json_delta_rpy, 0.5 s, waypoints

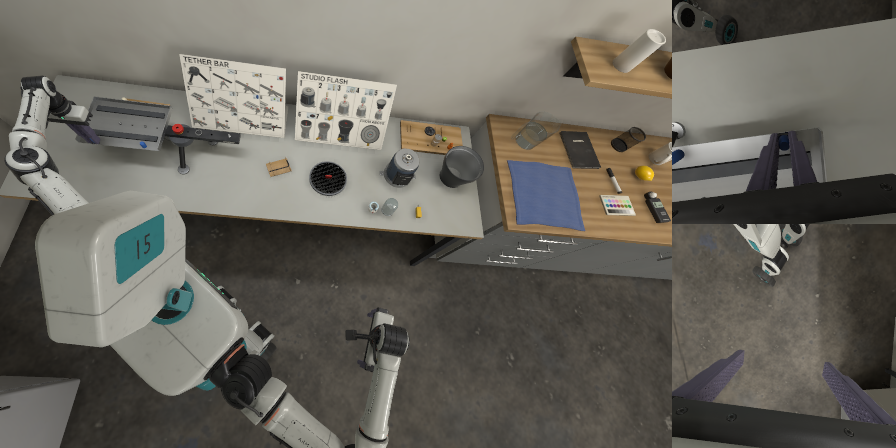R 328 -432 253, 0 0 -100, 90 43 0, 128. L 212 806 147, 0 1 -100, -61 79 0, 16. Base. Camera 193 -264 1218, 34 14 -93, 64 -76 12

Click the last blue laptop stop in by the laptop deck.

{"right": {"position": {"x": 0.5, "y": 1.8, "z": 0.6}, "rotation": {"roll": -0.1, "pitch": 0.1, "yaw": 0.0}}, "left": {"position": {"x": 0.7, "y": -0.6, "z": 1.6}, "rotation": {"roll": -0.4, "pitch": 0.3, "yaw": -0.2}, "grip": 0.00}, "base": {"forward": 0.3, "left": -0.1, "turn_left": 0.0}}
